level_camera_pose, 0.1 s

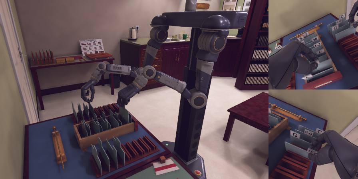R -289 504 996, 13 94 -32, -86 -6 -50, 7, tips 15 36 124, 23 58 125, 7 57 125, -10 40 66, -21 39 60. L -60 455 854, -18 96 20, 85 5 52, 0, tips 14 -40 124, 24 -52 125, 7 -53 125, -10 -43 56, -22 -41 51. Base. Camera 600, 0 39 92, 100 -1 0
R428626499513594468414494450007t500500500i500500500m500500500r500500500l500500500 L485614464482596520585505552000t500500500i500500500m500500500r500500500l500500500 B500500500

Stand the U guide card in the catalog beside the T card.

R428626499513594468414494450000t500504500i500496500m500495500 L485614463479595523585506553000t501485494i498508497m499507496
